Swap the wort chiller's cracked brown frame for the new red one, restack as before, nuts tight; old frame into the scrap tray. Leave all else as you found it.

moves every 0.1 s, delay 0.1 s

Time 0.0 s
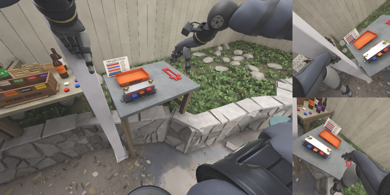C543 R540558370500600500456500590096t515488623i521606624m504606625r487607622l472604602e613512296 L455538336500600500544500410096t515512623i521394624m504394625r487393622l472396602e404510265

hold
Lm500502500
Li498500500m500519499r500511501l500502501
Li496500500m500544485r500542494l502524507
Li495500500m502554462r502563467l506554496
Lm502539457r503549448l507560468
Li498500500m502516470l505537455
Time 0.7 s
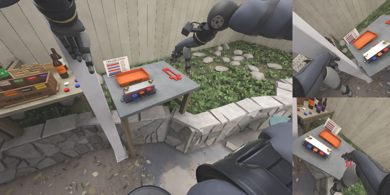C543 R540558370500600500456500590096t515488623i521606624m504606625r487607622l472604602e613512296 L455538336500600500544500410073t515512623i516395624m506452590r489458589l477452596e404510265

Ll501510466
Lm500501494l500500486
Lm500500496r500500498l500498495
Rm500498500 Lm500500497r500499496l500499497
Ri498500500m500481499r500489501l500498501
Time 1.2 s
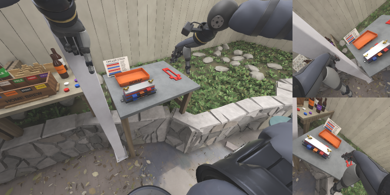C543 R540558370500600500456500590096t515488623i521606624m504606625r487607622l472604602e613512296 L455538336500600500544500410072t515512623i515394624m506456575r490460569l478461561e404510265

Ri496500500m500456485r500458494l502476507 Lr500500498
Ri495500500m502446462r502437467l506446496
Rm502460457r503451448l507440468
Ri498500500m502484470l505463455
Rl501490466
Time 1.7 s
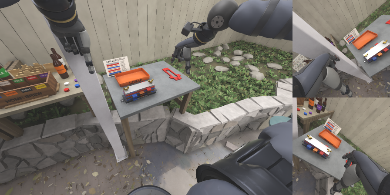C543 R540558370500600500456500590071t515488623i516604624m506544581r490540574l479538576e613512296 L455538336500600500544500410072t515512623i515394624m506456574r490460567l478461560e404510265

Rm500499494l500500486
Rm500500496r500500498l500502495
R500503500m500500497r500501496l500501497 L500503500
R500509500e500509500 L500509500e500509500
R500515500r500500498e500516500 L500515500e500516500
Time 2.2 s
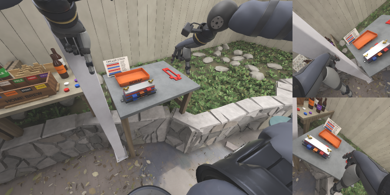C543 R540559370500600500456500590072t515488623i515606624m506544575r490540567l478539560e613512296 L455539336500600500544500410072t515512623i515394624m506456574r490460567l478461560e404511266

R500516500r500500499e500518500 L500516500e501518500
R500511500e500512500 L500511500e500512500
Re500505500 Le500505499
hold
hold
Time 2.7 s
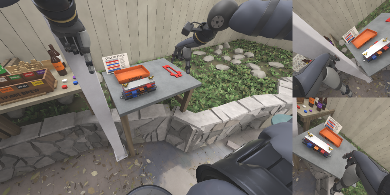C543 R540558370500600500456500590072t515488623i515606624m506544575r490540566l478539560e613512296 L455538336500600500544500410072t515512623i515394624m506456574r490460567l478461560e404510265

hold
hold
B498500497
B488500487
B474501471
R503498496 B460502454
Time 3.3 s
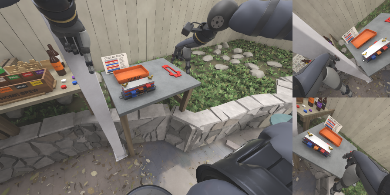C543 R540559369500600499456501590072t515488623i515606624m506544575r490540566l478539560e616512291 L455539336500600499544499410072t515512623i515394624m506456574r490460567l478461560e406510264

R505497495 L506497495 B449503443
R504498496 B443503437
R501499498 B442503436
L498500500 B445503439
B453502447
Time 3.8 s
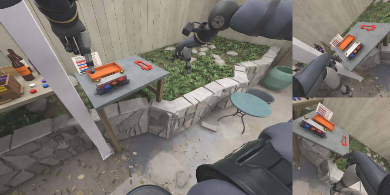C543 R540558370500600500456500590072t515488623i515606624m506544575r490540566l478539560e616512291 L455538336500600500544500410072t515512623i515394624m506456574r490460567l478461560e406511265

B464502460
R497501502 L497501501 B479501477
B495500491
R495502504 L494502503 B511500489
B526500472
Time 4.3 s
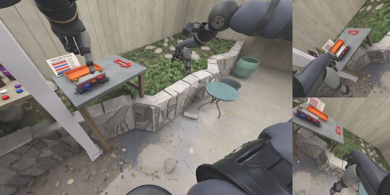C543 R540558370499600501456499590072t515488623i515606624m506544574r490540566l478539560e612512297 L455538336500600500544501410072t515512623i515394624m506456574r490460567l478461560e403511268

R500501503 L500502504 B540499453
L504501504 B550498439
R503502503 B556497432
B558496431
B556496434
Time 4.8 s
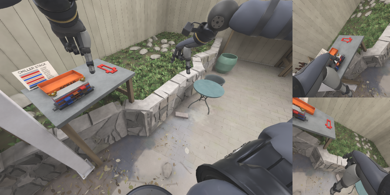C543 R540558370500600500456500590072t515488623i515606624m506544574r490540566l478539560e614512296 L455538336500600500544500410072t515512623i515394624m506456574r490460567l478461560e404510271

B550497442
R501499498 B541498454
B528499468
R499498497 B513499485
R498498496 L499498495 B504500502
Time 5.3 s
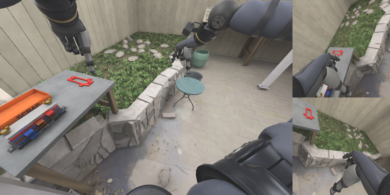C543 R540558369500600500456500590072t515488623i515606624m506544574r490540566l478539560e613512295 L455539336500600499544499410072t515512623i515394624m506456574r490460567l478461560e404510265

B504500518
B509500532
R497501503 L497502503 B514500545
R497502504 B518500556
L497501500 B520501565
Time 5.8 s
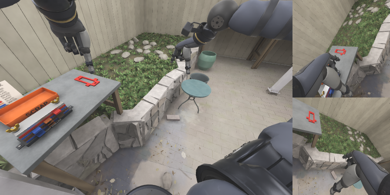C543 R540558369500600500456500590072t515488623i515606624m506544574r490540566l478539560e610512299 L455538336500600500544500410072t515512623i515394624m506456574r490460567l478461560e402511264

R498499499 B522501571
B523501574
B524501576
B524501576
B522501572
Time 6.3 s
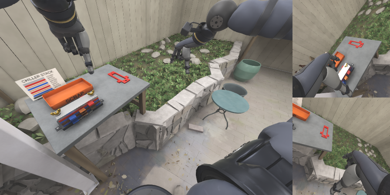C543 R539558370500600500456500590072t515488623i515606624m506544574r490540566l478539560e609511300 L454538336500600500544500410072t515512623i515394624m506456574r490460567l478461560e401511263

B520501565
B517501556
B514501545
R502500499 B510500532
L502499499 B506500517
